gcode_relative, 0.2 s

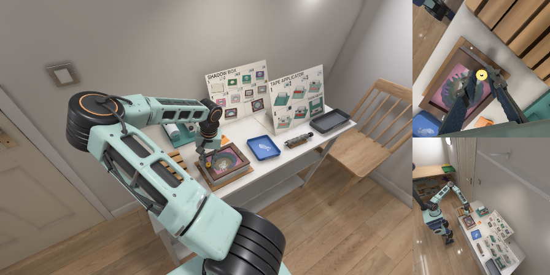R 426 -152 95, -1 1 -100, 59 81 0, 24. Base. Head -29 46. Camera -10 97 767, 61 -33 -72, -48 -88 0

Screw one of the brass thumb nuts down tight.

G91 G1 X0.5 Y0.1 Z0.0 A0.2 B0.0 C-13.4 S12.0
